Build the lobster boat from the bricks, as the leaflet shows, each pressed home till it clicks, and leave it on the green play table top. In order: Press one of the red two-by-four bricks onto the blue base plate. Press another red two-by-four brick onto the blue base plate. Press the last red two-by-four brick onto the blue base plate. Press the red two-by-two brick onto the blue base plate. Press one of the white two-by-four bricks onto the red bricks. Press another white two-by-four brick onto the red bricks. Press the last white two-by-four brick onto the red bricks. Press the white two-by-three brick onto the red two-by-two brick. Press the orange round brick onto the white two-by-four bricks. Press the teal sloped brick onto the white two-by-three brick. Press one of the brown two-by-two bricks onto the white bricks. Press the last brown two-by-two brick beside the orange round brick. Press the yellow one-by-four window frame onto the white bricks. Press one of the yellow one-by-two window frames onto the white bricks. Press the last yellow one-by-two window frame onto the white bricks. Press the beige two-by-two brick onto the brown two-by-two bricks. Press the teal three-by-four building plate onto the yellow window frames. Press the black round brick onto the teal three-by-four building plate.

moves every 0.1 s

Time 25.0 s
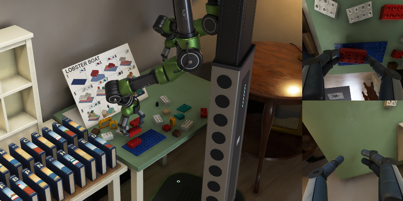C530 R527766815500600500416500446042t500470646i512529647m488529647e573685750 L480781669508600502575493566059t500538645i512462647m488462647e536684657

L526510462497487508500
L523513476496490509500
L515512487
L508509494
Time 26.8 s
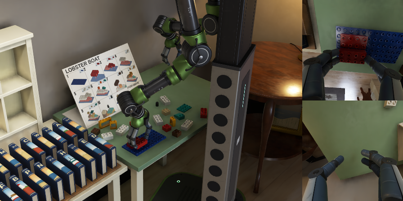C530 R527766815500600500416500446042t500470646i512529647m488529647e573685750 L488789661500600499568501574057t500536645i512462646m488462647e543682663

L499506500
hold
hold
hold
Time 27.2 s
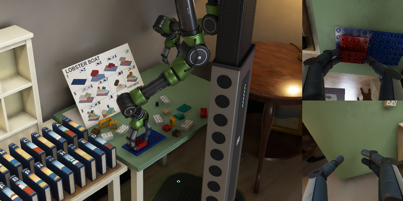C530 R527766815500600500416500446042t500470646i512529647m488529647e573685750 L487791661500600499568501574057t500536645i512462646m488462647e542682663

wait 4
L501500501499501499500
hold
L501501501
hold
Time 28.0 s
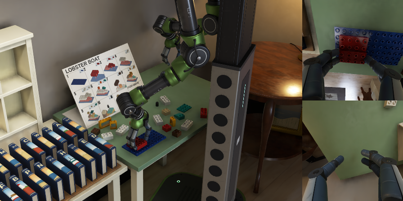C530 R527766815500600500416500446042t500470646i512529647m488529647e573685750 L487791661501600498568501573057t500536645i512462646m488462647e542682662

L500502500
L500503500
L500505500
L501507500
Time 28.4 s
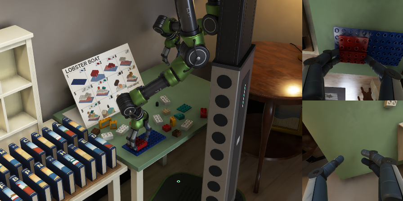C530 R527766815500600500416500446042t500470646i512529647m488529647e573685750 L487791661501600498568501573057t500536645i512462646m488462646e542682662

L501511500
L502515500
L502516500
hold
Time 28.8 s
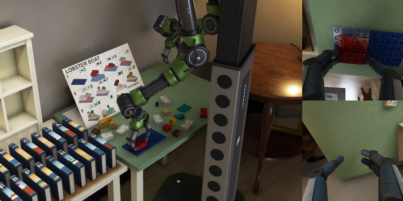C530 R527766815500600500416500446042t500470646i512529647m488529647e573685750 L488792661500600497568502573057t500536644i512462646m488462646e541682662

L502513500500500499500
hold
hold
hold
L501503499
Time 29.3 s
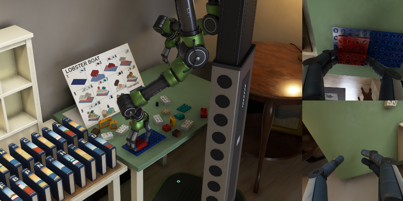C530 R527766815500600500416500446042t500470646i512529647m488529647e573685750 L488793661500600497568502573057t500536644i512462646m488462646e541683662

L500498499t500476494i500521497m500521497
L500497499t500492499i500507500m500507500
Lt500501500i500499500m500499500
Lt500502500i500498500m500498500
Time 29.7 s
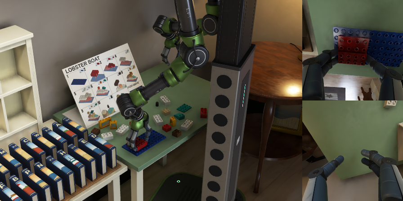C530 R527766815500600500416500446042t500470646i512529647m488529647e573685750 L487792661501600497568501573061t500538644i512460646m488460646e541683662

Lt500502500i500497500m500497500
L500499500t500503500i500497500m500497500
Lt500509501i500494500m500494500
Lt500508501i500496500m500496500
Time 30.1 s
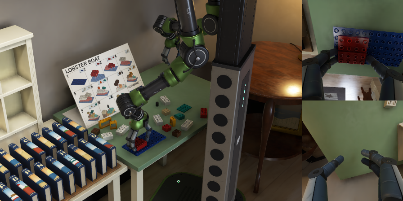C530 R527766815500600500416500446042t500470646i512529647m488529647e573685750 L487792661501600497568501573071t500544645i512456646m488456646e541683662

Lt500505501
hold
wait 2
L501495500
L501490500
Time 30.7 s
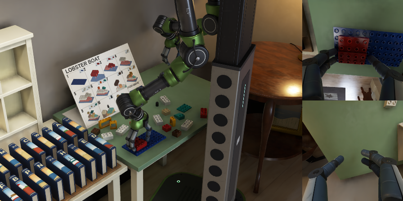C530 R527766815500600500416500446042t500470646i512529647m488529647e573685750 L487792661501600497568501573075t500547645i512455646m488455646e541683662

L501486500
L499485498
L493489491501500500500
L484493482
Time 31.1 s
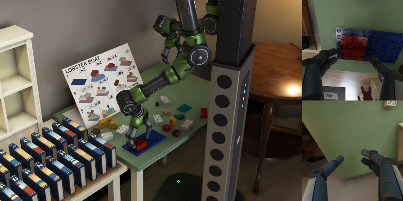C530 R527766815500600500416500446042t500470646i512529647m488529647e573685750 L487788661501600498568501573075t500547645i512455646m488455646e543682663

L477497475502500501500
L475499473502500501500
L481502479
L489505488
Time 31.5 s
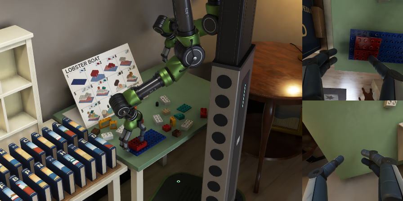C530 R527766815500600500416500446042t500470646i512529647m488529647e573685750 L480787654500600500568500573075t500547645i512455646m488455646e536684664

L497508495
L500512498
L502518499
L503522499
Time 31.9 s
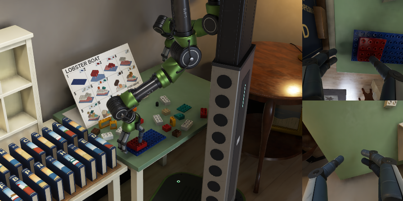C530 R527766815500600500416500446042t500470646i512529647m488529647e573685750 L479789653501600501568498573078t500549645i512455646m488455646e532684663

L503522499t500497501
Lt500497502
hold
Lt500496503
